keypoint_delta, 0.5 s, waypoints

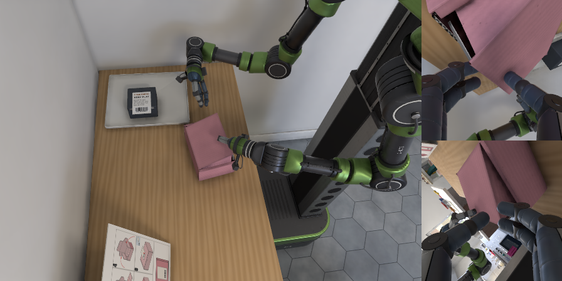R 6 971 772, 25 57 -78, 31 72 62, 9, tips 0 -11 143, 12 15 145, -12 15 146. L 107 996 612, -30 75 60, -90 -43 9, 28, tips 0 24 145, 12 -22 146, -12 -21 146. Base. Camera 1123, 4 85 53, 100 -4 0

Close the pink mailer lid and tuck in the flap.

R440471439479598592466579625t500494502i500500500m500501501 L511532506505507494494500496t500496499i500502500m500501500 B500500500
